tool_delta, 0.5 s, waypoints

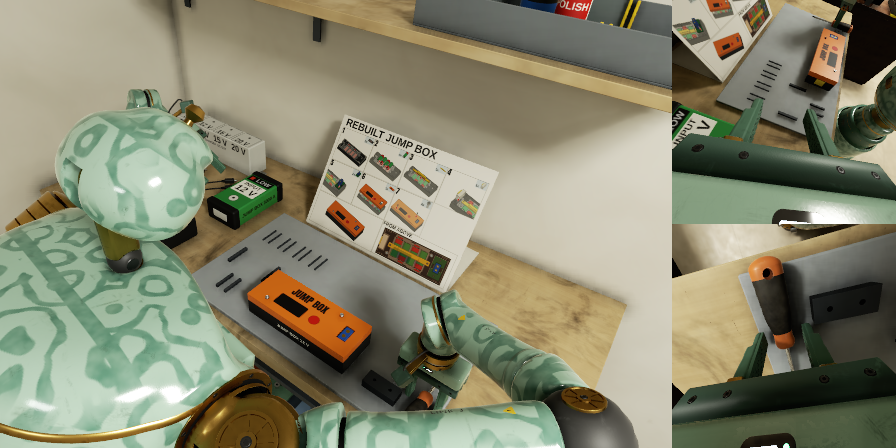R 198 767 496, 0 100 -1, -80 0 61, 46. L -255 602 950, 73 58 -36, -44 0 -90, 54. Base. Camera 804, 3 61 79, 100 -5 0

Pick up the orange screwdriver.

R500500509500500500500 L500500500
